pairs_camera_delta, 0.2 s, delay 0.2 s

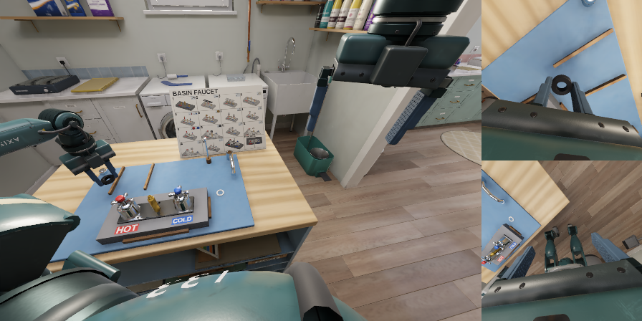R 180 -52 262, 0 76 66, 94 22 -25, 110. L -453 59 543, -1 75 66, 57 -54 62, 36. Base. Camera 491, 0 -76 -66

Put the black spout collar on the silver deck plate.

R: position x=+0 y=+1 z=+1 | L: position x=+91 y=-9 z=-68 rotation rx=-0.4 ry=+0.2 rz=-0.3 grip=-5 | base forward=+0 left=+0 turn_left=+0.0
